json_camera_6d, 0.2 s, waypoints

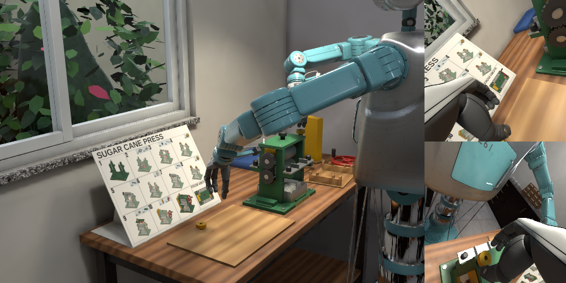R 315 -71 1693, 2 96 26, -6 26 -96, 42, tips 15 18 125, 21 75 125, 4 75 125. L 21 155 1484, 3 96 26, 50 21 -84, 44, tips 15 -17 124, 21 -76 125, 4 -76 125. Base. Camera 647, -2 -97 -26
{"right": {"position": [0.315, -0.071, 1.693], "rotation": [0.998, -0.007, -0.065, -0.060, 0.264, -0.963], "gripper": 0.042, "thumb": [0.015, 0.018, 0.125], "index": [0.021, 0.075, 0.125], "middle": [0.004, 0.075, 0.125]}, "left": {"position": [0.021, 0.155, 1.484], "rotation": [0.868, -0.156, 0.471, 0.495, 0.212, -0.842], "gripper": 0.044, "thumb": [0.015, -0.017, 0.124], "index": [0.021, -0.076, 0.125], "middle": [0.004, -0.076, 0.125]}, "base": [0.000, 0.000, 0.000]}

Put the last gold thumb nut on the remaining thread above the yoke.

{"right": {"position": [0.314, -0.069, 1.691], "rotation": [0.999, -0.013, -0.044, -0.039, 0.263, -0.964], "gripper": 0.042, "thumb": [0.015, 0.018, 0.125], "index": [0.021, 0.075, 0.125], "middle": [0.004, 0.076, 0.126]}, "left": {"position": [-0.013, 0.193, 1.469], "rotation": [0.836, -0.161, 0.524, 0.548, 0.206, -0.811], "gripper": 0.043, "thumb": [0.016, -0.017, 0.124], "index": [0.021, -0.076, 0.125], "middle": [0.004, -0.076, 0.125]}, "base": [0.000, 0.000, 0.000]}
